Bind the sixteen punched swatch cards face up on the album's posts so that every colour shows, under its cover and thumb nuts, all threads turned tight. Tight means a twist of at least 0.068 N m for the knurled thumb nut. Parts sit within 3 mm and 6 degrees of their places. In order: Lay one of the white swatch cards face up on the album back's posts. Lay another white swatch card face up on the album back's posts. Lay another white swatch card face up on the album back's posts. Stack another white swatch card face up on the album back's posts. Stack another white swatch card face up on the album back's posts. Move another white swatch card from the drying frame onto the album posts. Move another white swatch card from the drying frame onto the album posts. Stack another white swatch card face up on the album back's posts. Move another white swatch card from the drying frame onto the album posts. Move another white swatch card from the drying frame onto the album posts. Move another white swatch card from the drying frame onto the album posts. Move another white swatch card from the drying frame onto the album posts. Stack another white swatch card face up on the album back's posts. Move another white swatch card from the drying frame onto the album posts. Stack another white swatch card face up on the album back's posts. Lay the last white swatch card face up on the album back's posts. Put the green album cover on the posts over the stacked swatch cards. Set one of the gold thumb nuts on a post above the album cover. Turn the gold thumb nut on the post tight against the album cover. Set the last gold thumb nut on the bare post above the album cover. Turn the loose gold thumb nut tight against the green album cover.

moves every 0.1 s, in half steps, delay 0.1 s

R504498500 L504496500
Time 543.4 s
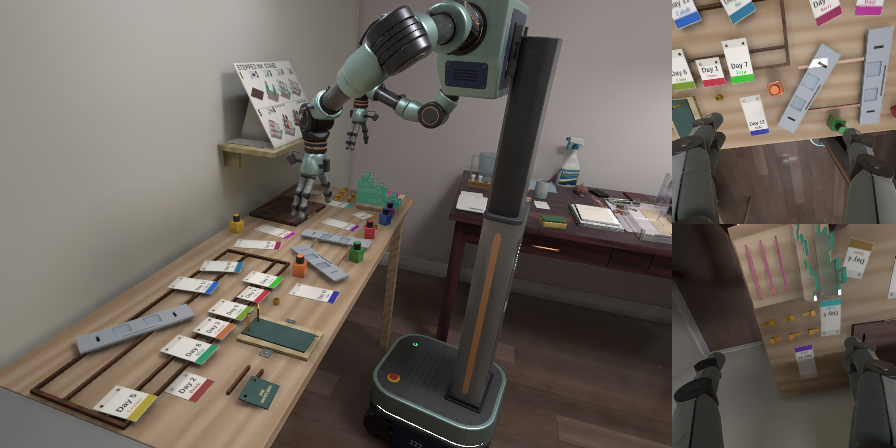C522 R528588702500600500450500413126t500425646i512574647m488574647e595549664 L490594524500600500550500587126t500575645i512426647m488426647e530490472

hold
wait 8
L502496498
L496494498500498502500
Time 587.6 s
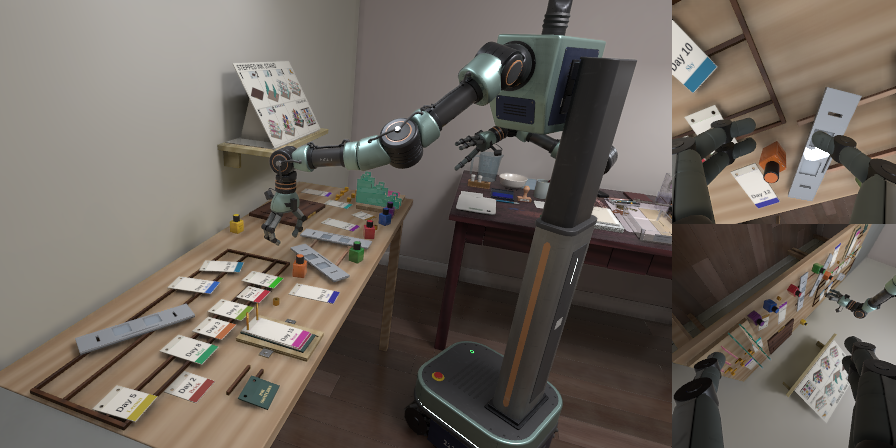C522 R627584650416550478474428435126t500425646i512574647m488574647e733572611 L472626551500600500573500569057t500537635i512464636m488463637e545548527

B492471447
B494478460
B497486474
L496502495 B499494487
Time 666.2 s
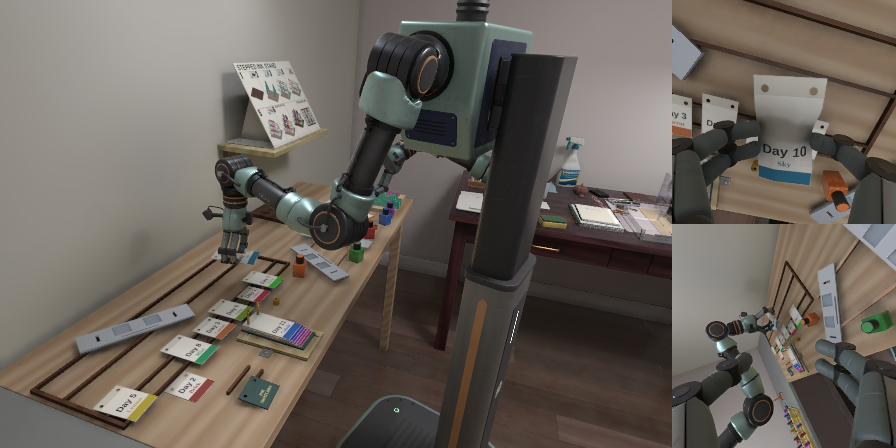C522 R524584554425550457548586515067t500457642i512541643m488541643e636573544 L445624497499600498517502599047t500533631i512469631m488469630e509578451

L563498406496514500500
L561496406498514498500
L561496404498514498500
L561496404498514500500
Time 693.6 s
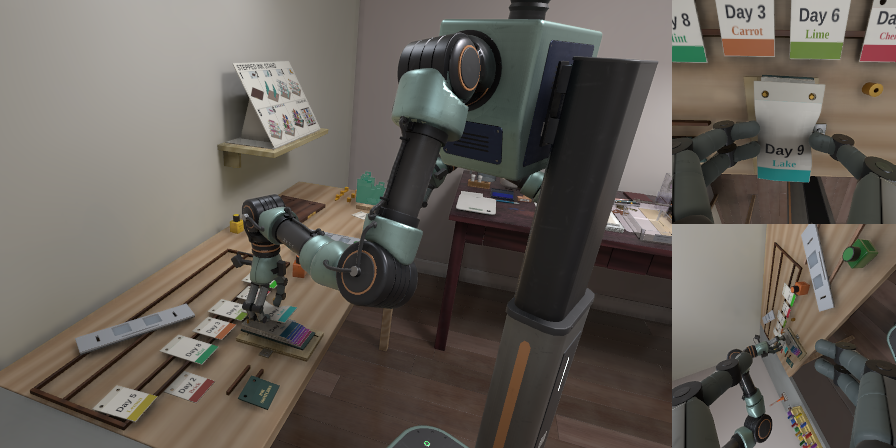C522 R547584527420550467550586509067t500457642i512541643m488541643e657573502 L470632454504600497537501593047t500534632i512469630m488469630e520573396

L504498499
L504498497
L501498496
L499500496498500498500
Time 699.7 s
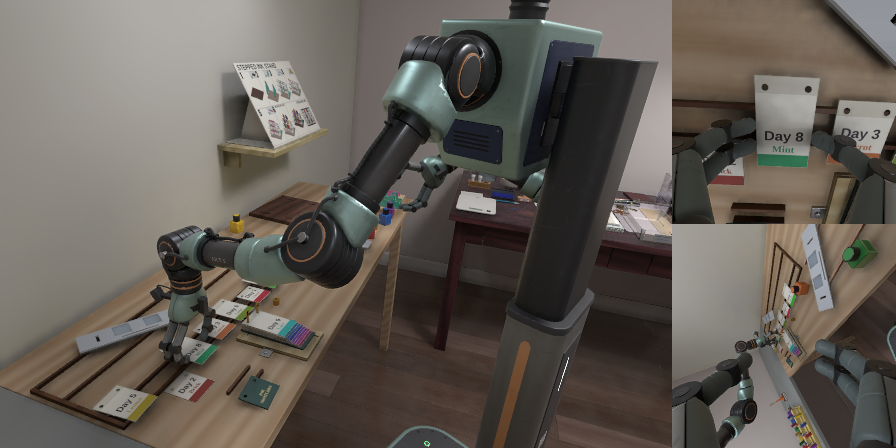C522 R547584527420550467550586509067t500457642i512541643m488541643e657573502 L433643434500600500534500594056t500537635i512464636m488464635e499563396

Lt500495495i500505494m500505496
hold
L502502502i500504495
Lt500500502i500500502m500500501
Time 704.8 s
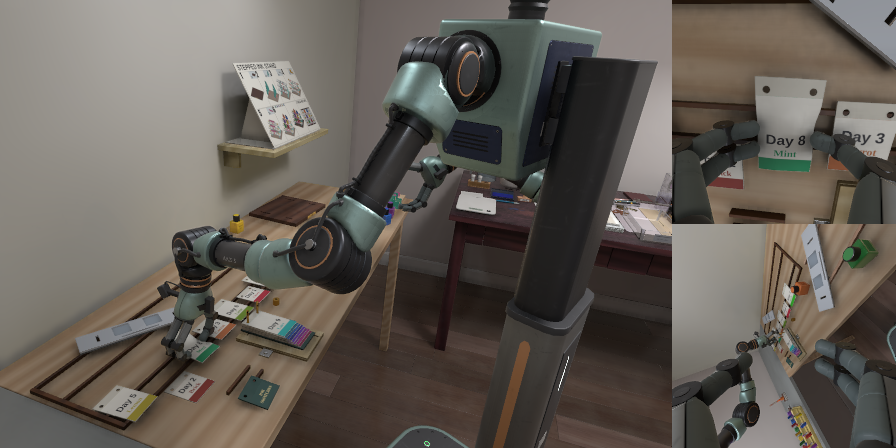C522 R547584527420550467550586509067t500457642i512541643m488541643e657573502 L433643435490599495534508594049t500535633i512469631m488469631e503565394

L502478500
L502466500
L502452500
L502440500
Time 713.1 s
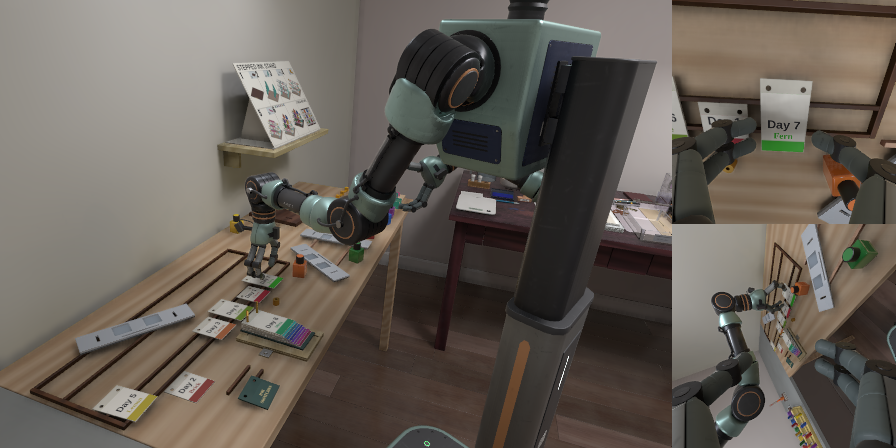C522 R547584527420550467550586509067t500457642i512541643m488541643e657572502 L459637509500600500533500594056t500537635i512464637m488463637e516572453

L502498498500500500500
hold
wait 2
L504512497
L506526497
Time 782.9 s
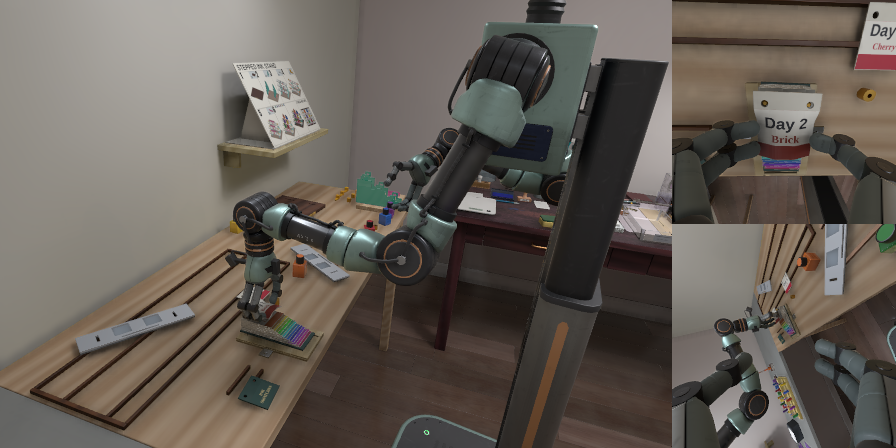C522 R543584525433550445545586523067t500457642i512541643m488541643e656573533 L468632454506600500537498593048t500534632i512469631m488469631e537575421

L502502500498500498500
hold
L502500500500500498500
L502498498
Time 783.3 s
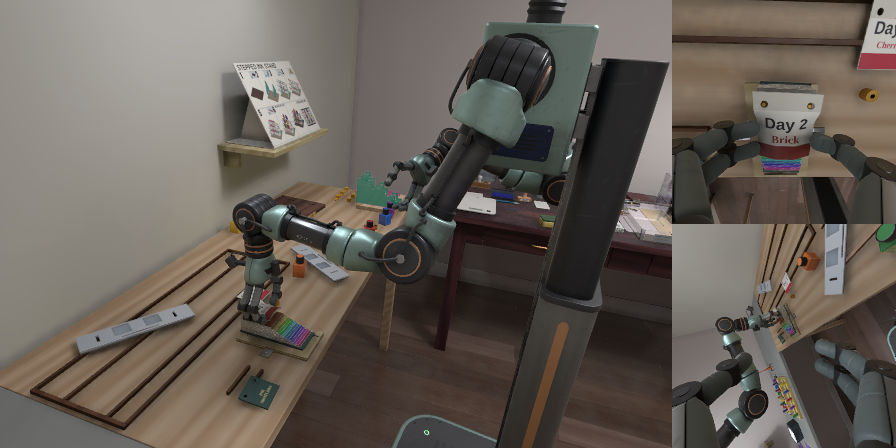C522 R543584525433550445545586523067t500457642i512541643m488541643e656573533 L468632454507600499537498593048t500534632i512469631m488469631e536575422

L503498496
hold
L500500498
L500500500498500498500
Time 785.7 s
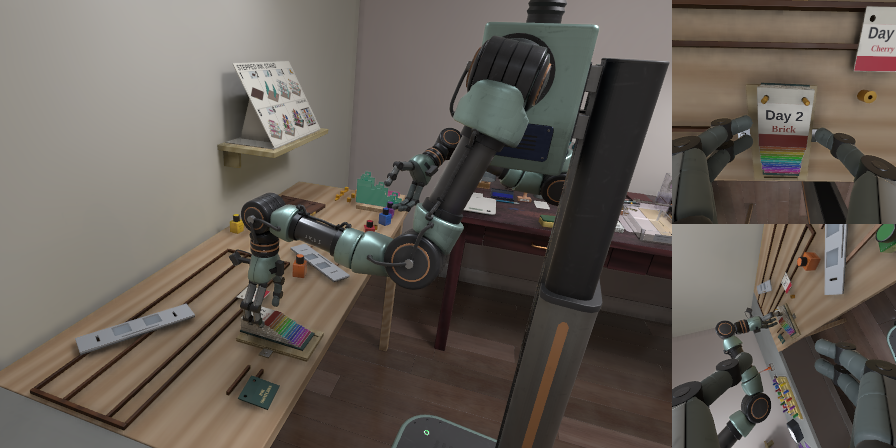C522 R543584525433550445545586523067t500457642i512541643m488541643e656573533 L468631454500600500537500593067t500543643i512458643m488458643e540577420

Lt500500499
hold
L502494500t500497497i500505494m500505494
L499476508500498502500t500495495i500503498m500503498
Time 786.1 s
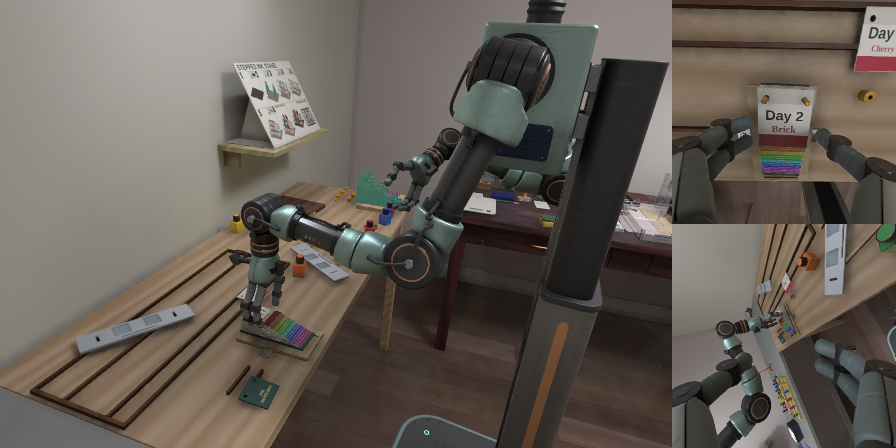C522 R543584525433550445545586523067t500457642i512541643m488541643e656573533 L469631454500600500537500593065t500542641i512460642m488460642e540577420

L495458522t500491498i500505500m500505500
L487458551t500500499i500501497m500501497
L479468576t500498498i500501499m500501499
L475482593500498500500t500493499i500507498m500507498
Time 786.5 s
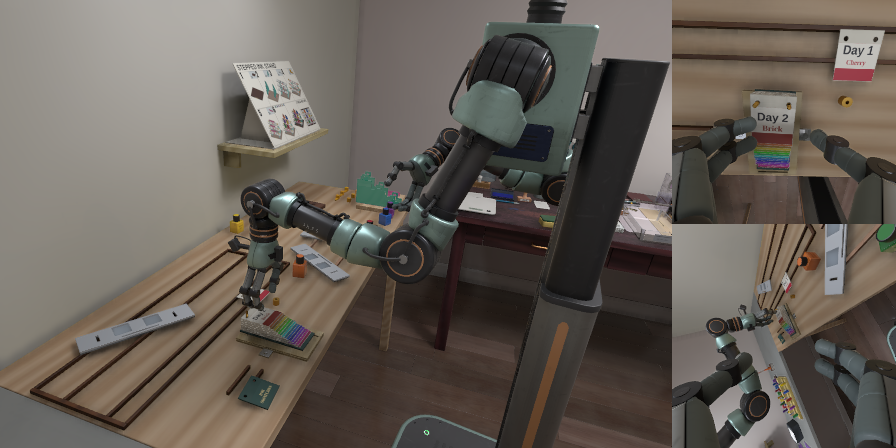C522 R543584524433550445545586523067t500457642i512541643m488541643e656573533 L466624463500600500536500593056t500537638i512464638m488464638e537575429

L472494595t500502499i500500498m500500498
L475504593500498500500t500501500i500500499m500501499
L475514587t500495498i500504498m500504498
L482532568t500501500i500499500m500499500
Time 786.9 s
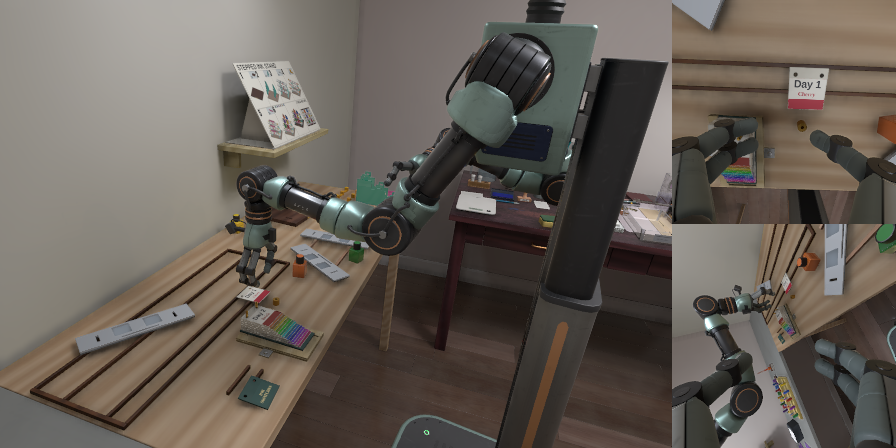C522 R543584525433550445545586523067t500457642i512541643m488541643e656572533 L460625483500600500535500594051t500534637i512466637m488466637e530570446

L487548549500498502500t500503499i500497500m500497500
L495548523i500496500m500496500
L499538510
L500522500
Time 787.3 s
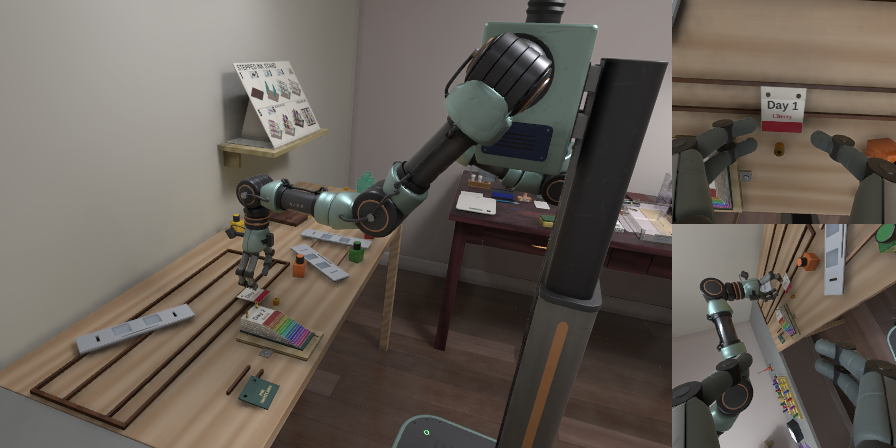C522 R543584525433550445545586523067t500457642i512541643m488541643e656572533 L458634490500600499534501594056t500537636i512464637m488464637e527566452

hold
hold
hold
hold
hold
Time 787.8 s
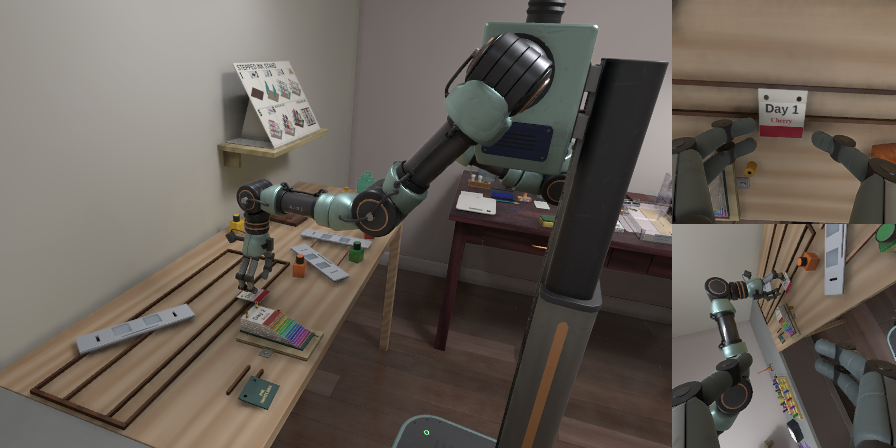C522 R543584525433550445545586523067t500457642i512541643m488541643e656572533 L458635490499600500534501594056t500537636i512464637m488464637e527566452

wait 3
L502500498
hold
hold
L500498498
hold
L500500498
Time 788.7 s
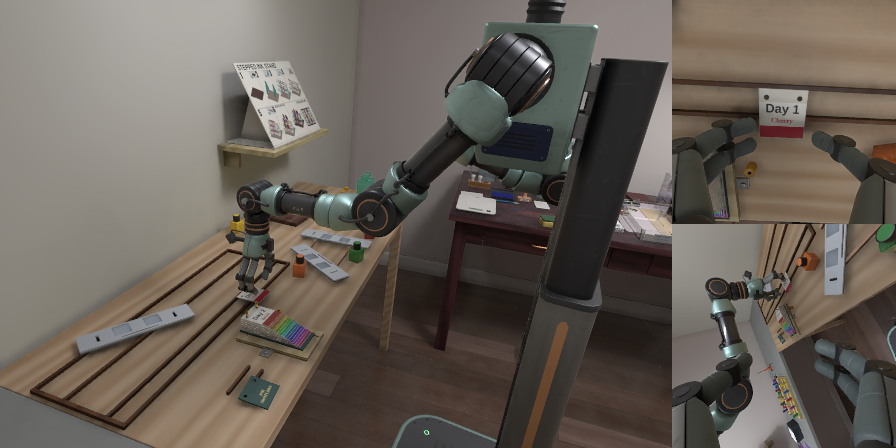C522 R543584525433550445545586523067t500457642i512541643m488541643e656572533 L458636490499600499534501594056t500537636i512464637m488464637e527566452

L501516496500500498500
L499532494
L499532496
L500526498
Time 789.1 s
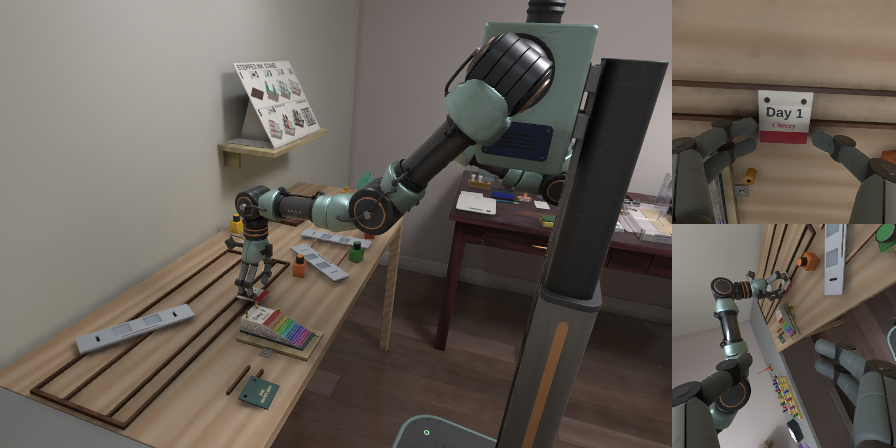C522 R543584525433550445545586523067t500457642i512541643m488541643e656572533 L457641489501600499534500594056t500537636i512464637m488464637e525565452

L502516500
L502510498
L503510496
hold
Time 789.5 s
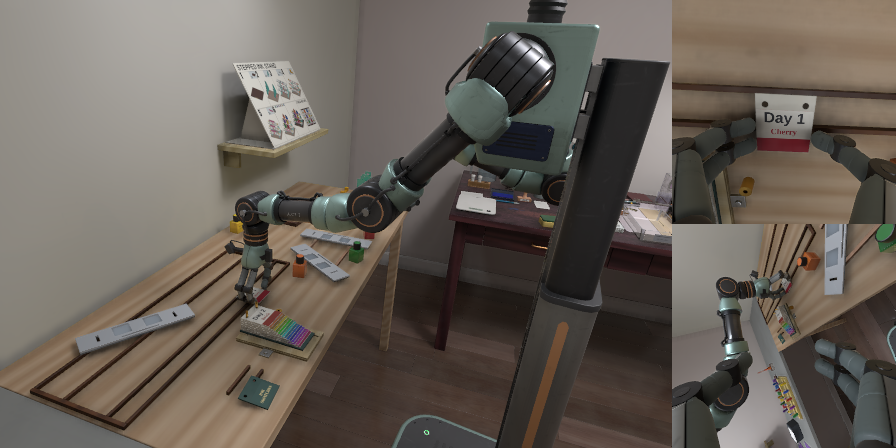C522 R544584525433550445545586523067t500457642i512541643m488541643e656572533 L457643489500600500534500594056t500537635i512463636m488464637e524564452

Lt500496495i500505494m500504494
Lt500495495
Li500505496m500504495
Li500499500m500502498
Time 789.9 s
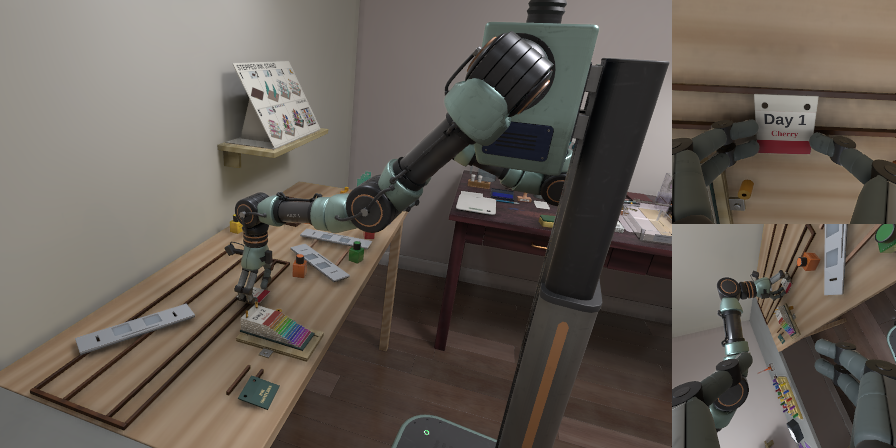C522 R543584525433550445545586523067t500457642i512541643m488541643e656573533 L457644489500600500534500594049t500534630i512467631m488468631e524564452

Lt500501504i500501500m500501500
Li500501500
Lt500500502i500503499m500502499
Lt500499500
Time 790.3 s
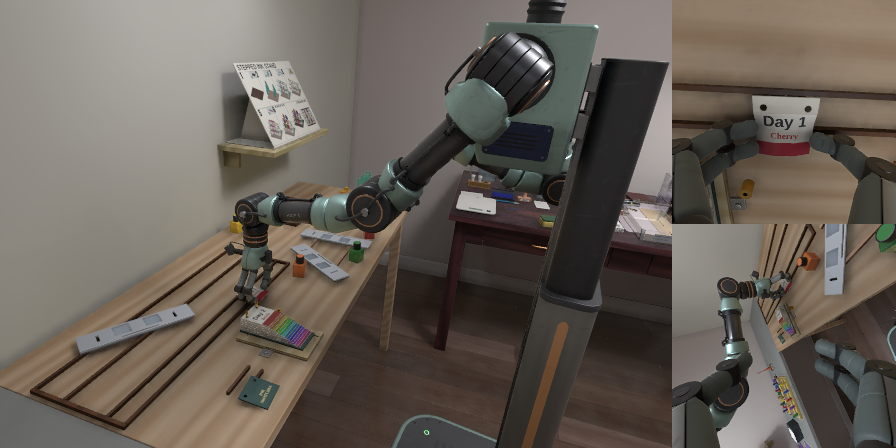C522 R543584525433550445545586523067t500457642i512541643m488541643e656572533 L457643489500600500534500594049t500534633i512468631m488468631e524564452

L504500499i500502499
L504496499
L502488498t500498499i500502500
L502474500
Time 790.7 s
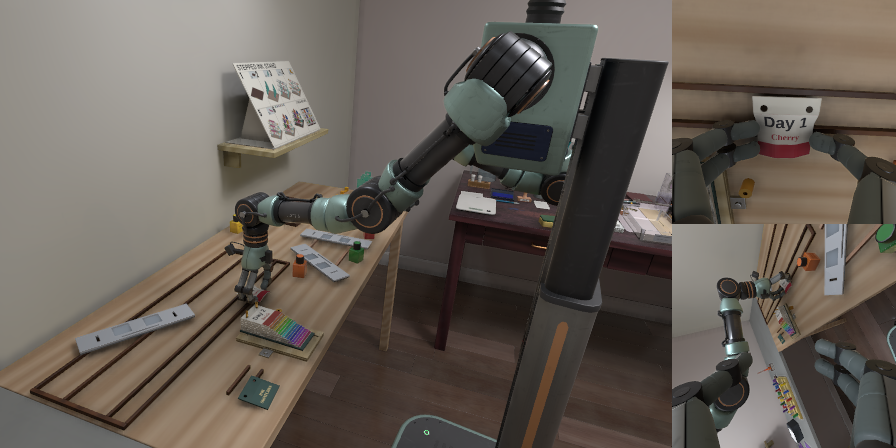C522 R543584525433550445545586523067t500457642i512541643m488541643e656573533 L457643489500600500534500594048t500534632i512469631m488469630e525564452

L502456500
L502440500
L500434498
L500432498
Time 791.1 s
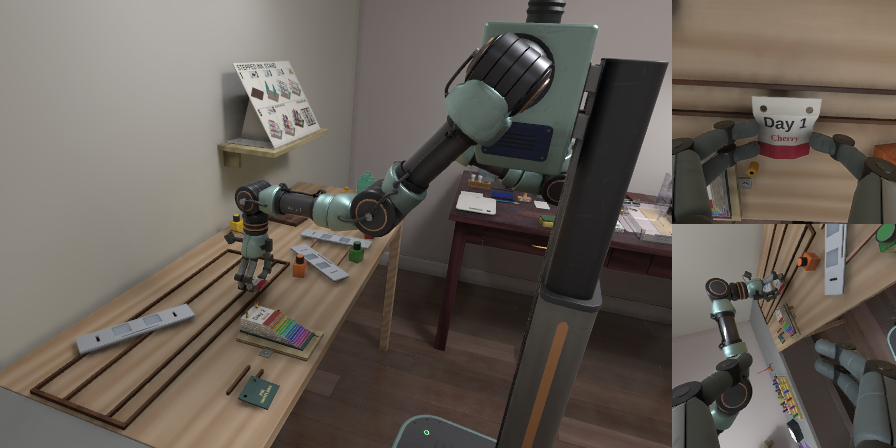C522 R543584525433550445545586523067t500457642i512541643m488541643e656572533 L457632489500600500534500594048t500534632i512469631m488469630e527566451

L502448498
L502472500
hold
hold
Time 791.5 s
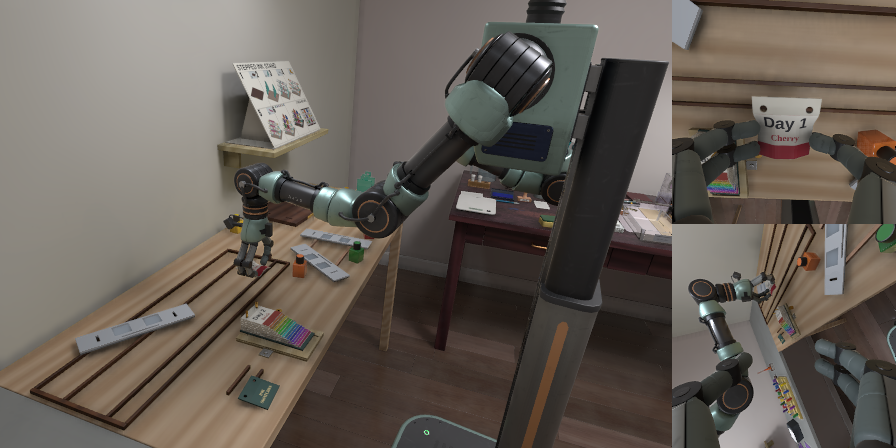C522 R543584525433550445545586523067t500457642i512541643m488541643e656572533 L458625489500600500534500594048t500534632i512469631m488469630e527566451

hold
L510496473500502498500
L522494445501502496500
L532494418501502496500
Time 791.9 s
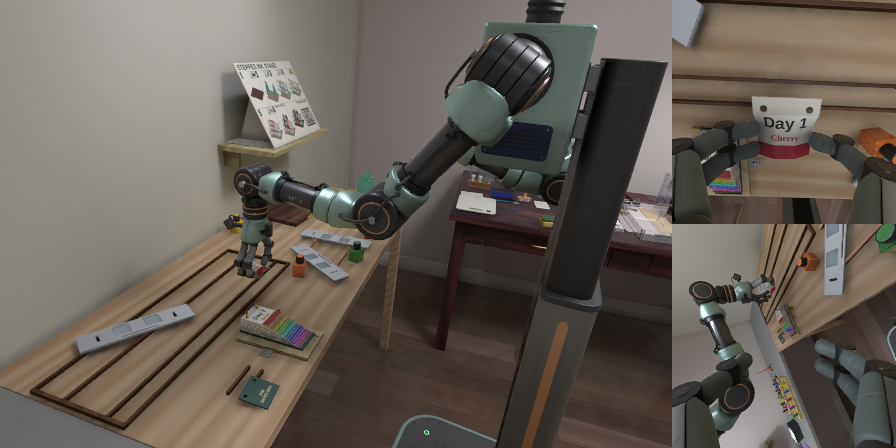C522 R543584525433550445545586523067t500457642i512541643m488541643e656572533 L459625484502600500535500594048t500534632i512469631m488469630e529569447

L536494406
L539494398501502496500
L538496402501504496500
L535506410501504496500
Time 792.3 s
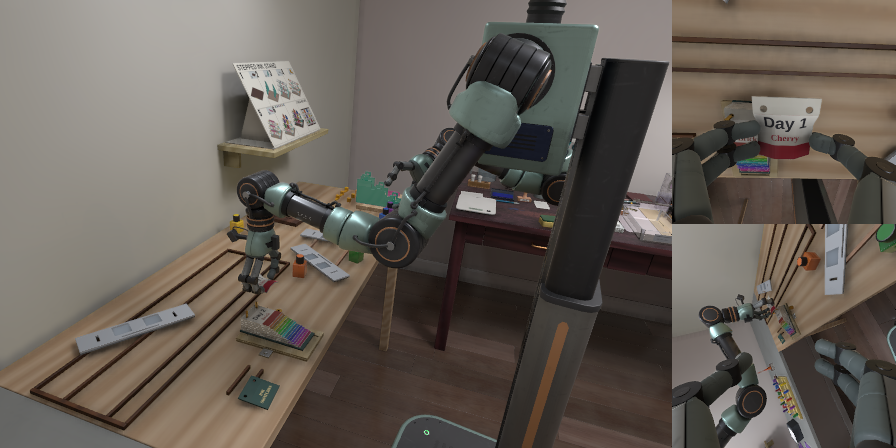C522 R543584525433550445545586523067t500457642i512541643m488541643e656572533 L467624465503600500536498593048t500534632i512469631m488469630e536575430

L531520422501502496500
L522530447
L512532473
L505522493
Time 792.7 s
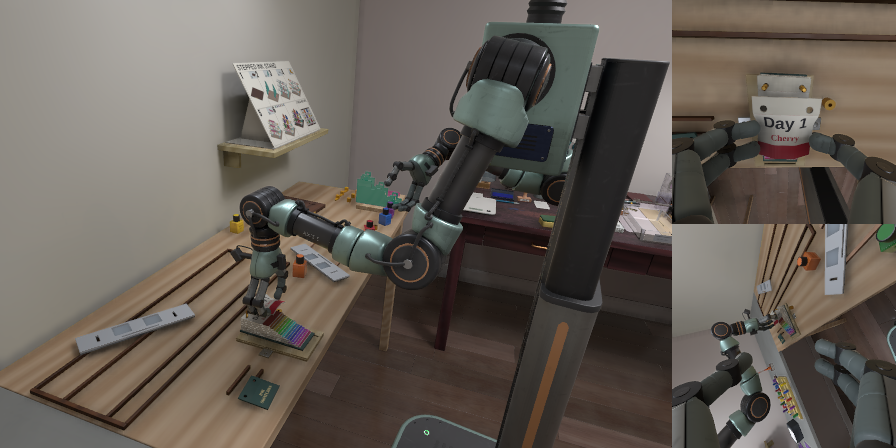C522 R543584524433550445545586523067t500457642i512541643m488541643e656573533 L471629453505600501537497593047t500534632i512469631m488469630e540576419

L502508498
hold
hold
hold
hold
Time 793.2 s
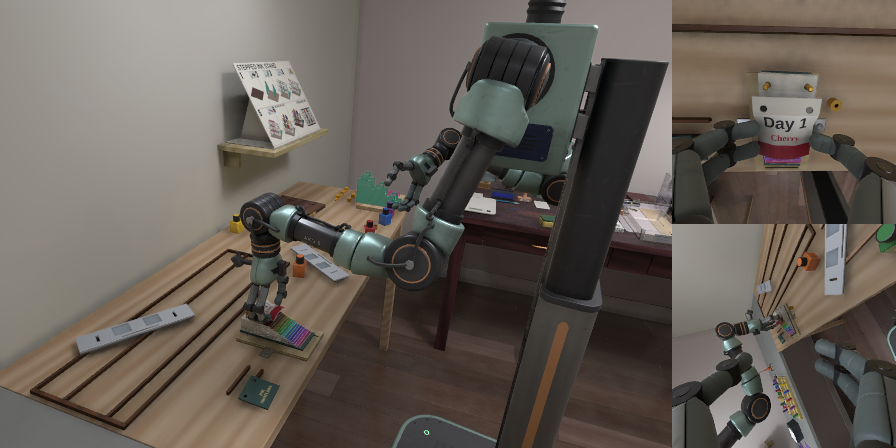C522 R543584525433550445545586523067t500457642i512541643m488541643e656573533 L471631452505600500537498593047t500534632i512469631m488469630e540576418

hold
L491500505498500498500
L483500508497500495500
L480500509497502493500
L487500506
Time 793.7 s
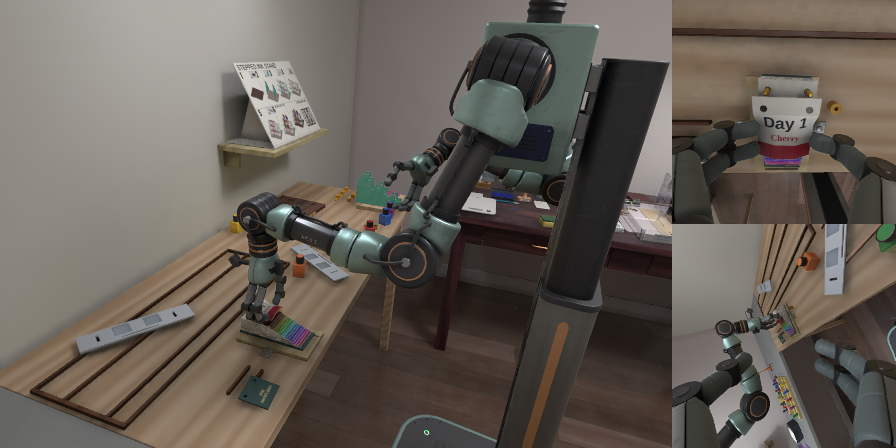C522 R543584525433550445545586523067t500457642i512541643m488541643e656573533 L469631454508600499537498593047t500534632i512469631m488469630e536575422

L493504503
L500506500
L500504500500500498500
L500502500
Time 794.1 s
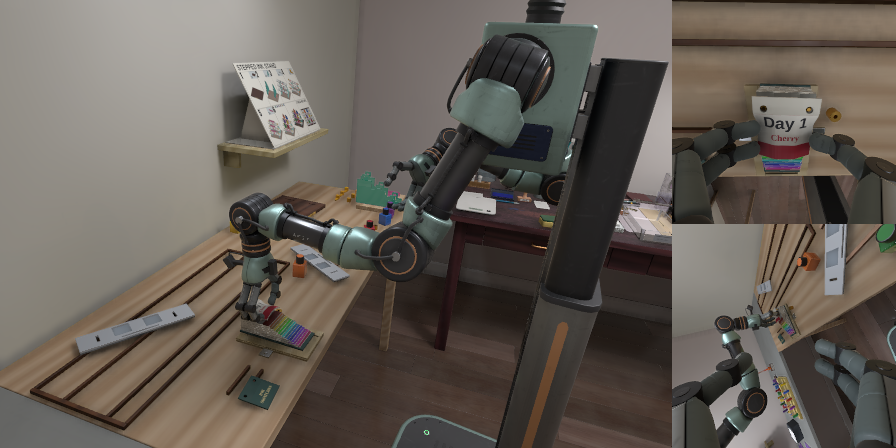C522 R543584525433550445545586523067t500457642i512541643m488541643e656572533 L468632454509600499538498593047t500534632i512469631m488469630e535575423

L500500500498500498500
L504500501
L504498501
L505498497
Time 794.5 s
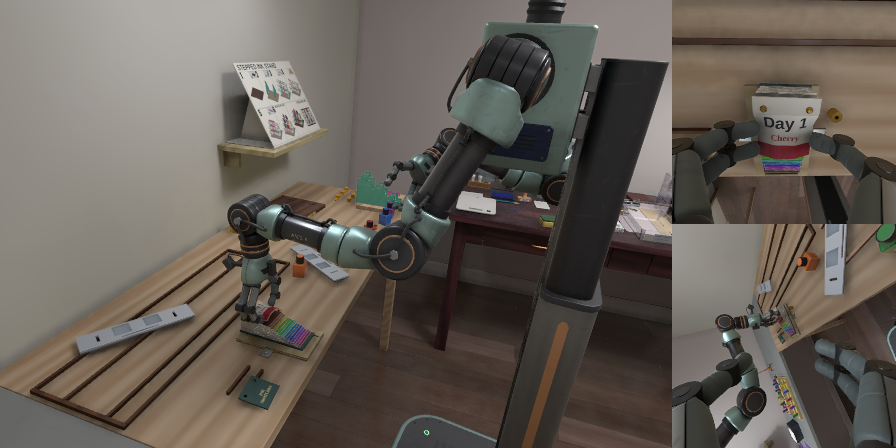C522 R543584525433550445545586523067t500457642i512541643m488541643e656573533 L467633455511599498538498593047t500534632i512469631m488469630e534574424

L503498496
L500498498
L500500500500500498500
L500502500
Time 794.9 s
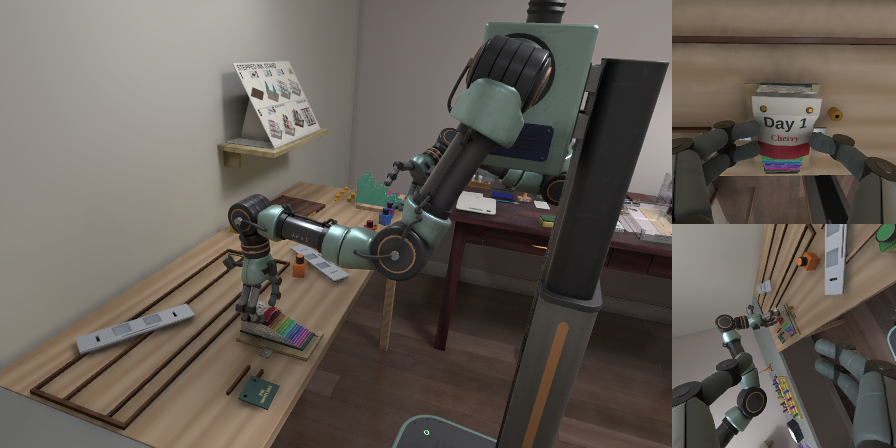C522 R543584525433550445545586523067t500457642i512541643m488541643e656572533 L468633454511599498538498593047t500534632i512469631m488469630e534574424

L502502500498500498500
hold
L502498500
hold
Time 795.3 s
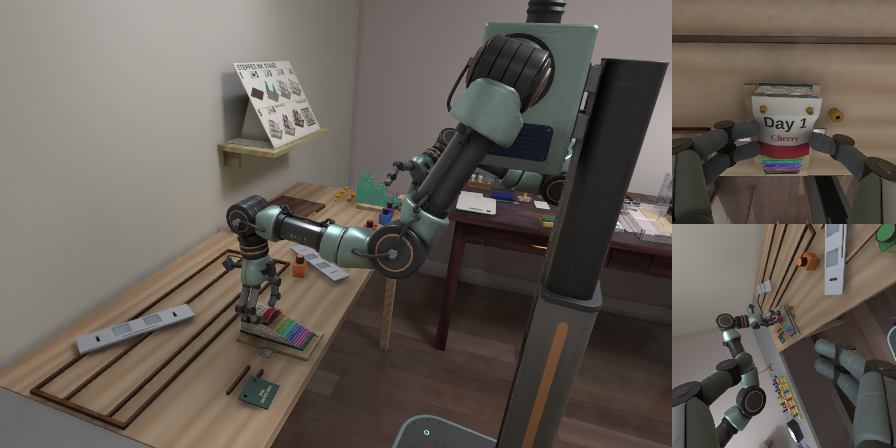C522 R543584525433550445545586523067t500457642i512541643m488541643e656573533 L468633454512599497538498593047t500534632i512469631m488469630e534574424

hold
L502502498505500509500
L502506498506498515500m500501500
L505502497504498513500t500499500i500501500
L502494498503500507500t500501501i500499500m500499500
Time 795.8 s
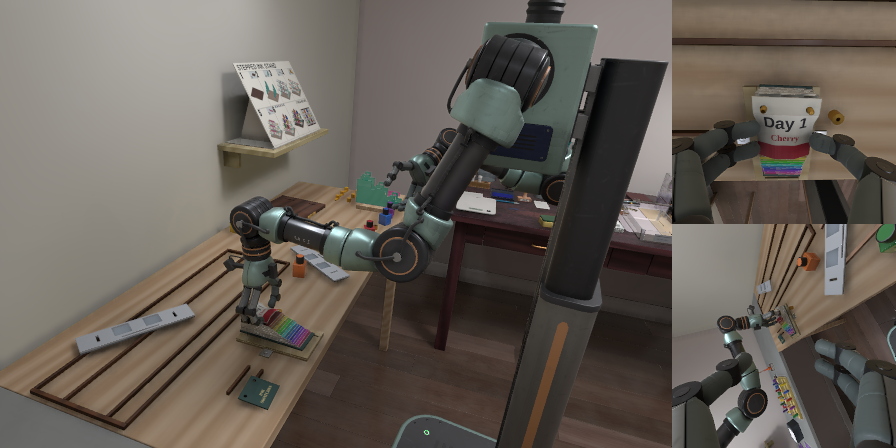C522 R543584525433550445545586523067t500457642i512541643m488541643e656573533 L468634454506600500537498593047t500534632i512469631m488469630e537576422

L502490500501500504500t500503503i500498501m500497502
L502488500499500506500t500503505i500496503m500496505
L504486501499500506500t500504506i500495505m500495506
L504486501499500504500t500504508i500494510m500496509
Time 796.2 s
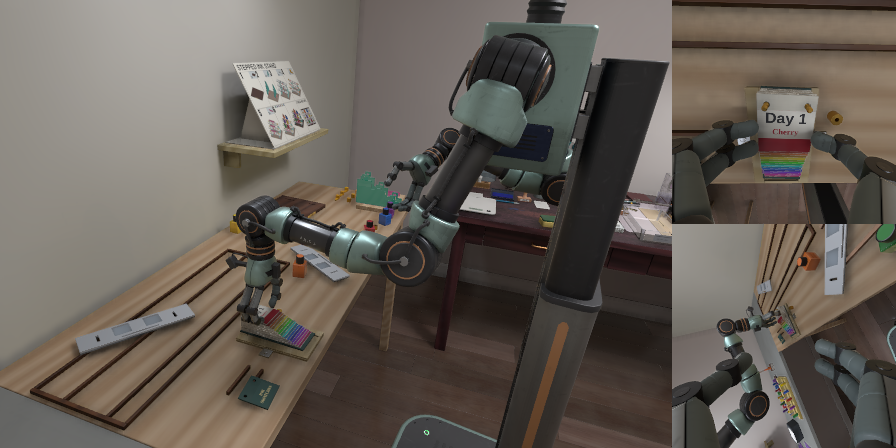C522 R543584525433550445545586523067t500457642i512541643m488541643e656573533 L468633454502600500537499593054t500537636i512466633m488465634e539576421

Lt500503505m500496507
L502496500500498502500i500496506m500496506
Lt500501501
L502498500t500501499
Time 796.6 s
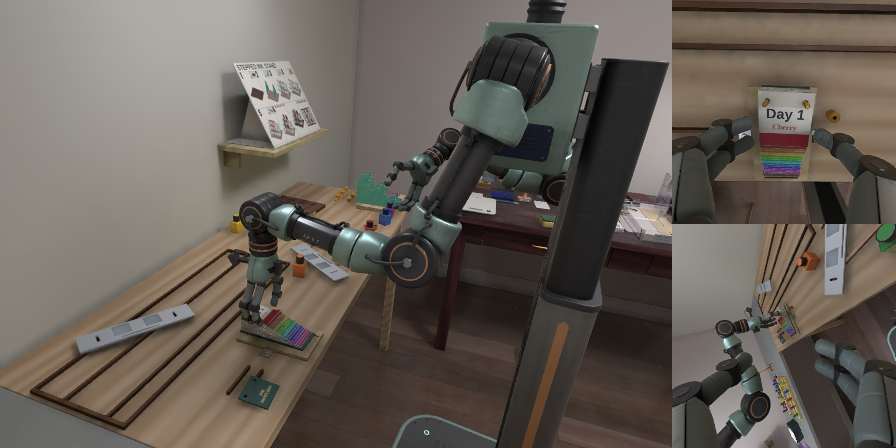C522 R543584525433550445545586523067t500457642i512541643m488541643e656573533 L468631454500600500536500593064t500541642i512459643m488459642e540576421

Lt500500499
Lt500501500
L503494496t500499498i500504494m500504494
L504474484501498504500t500496495i500503497m500503497
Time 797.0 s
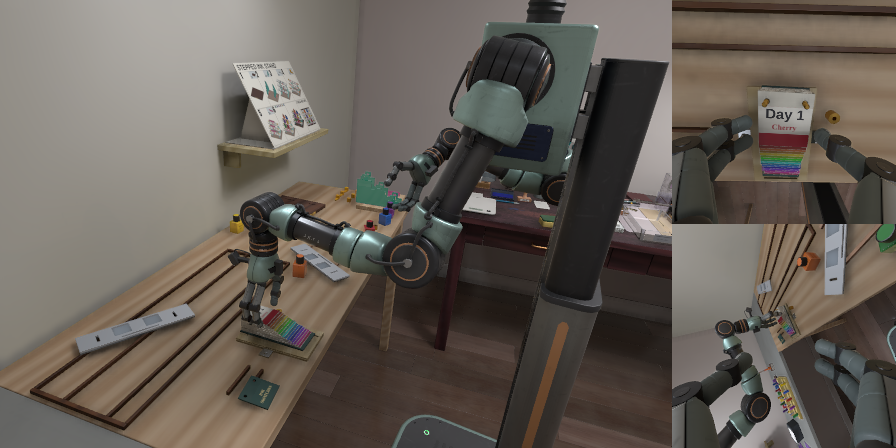C522 R543584525433550445545586523067t500457642i512541643m488541643e656573533 L468631454500600500536500593066t500542642i512459643m488459643e540576421

L505454464503494508500t500492498i500505500m500505500
L508458430505492509500t500500499i500502497m500502497
L512474403503492508500t500498498i500501499m500501499
L514490387503494508500t500492499i500507498m500507498
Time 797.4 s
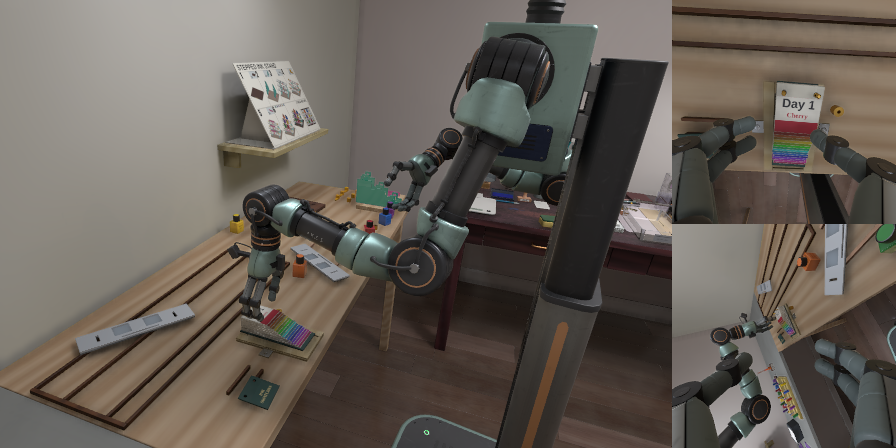C522 R543584525433550445545586523067t500457642i512541643m488541643e656572533 L469624441494600502532500595056t500537638i512464638m488464639e542574403

L514496387505494509500t500502500i500499498m500499498
L514502385505492509500t500501500i500500499m500500499
L513508393505492509500t500495498i500504498m500504498
L512530413505494509500t500501499i500499500m500499500
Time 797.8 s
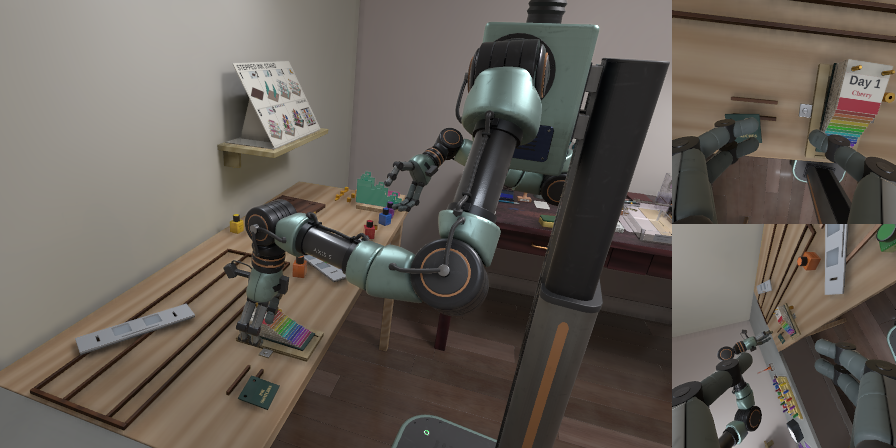C522 R543584524433550445545586523067t500457642i512541643m488541643e656573533 L471624418488599504527499596051t500534637i512466637m488466637e545558373

L510552433503494507500t500503498i500498499m500498499
L508560461501496504500i500496500
L504550486t500503499
L502530498m500499500
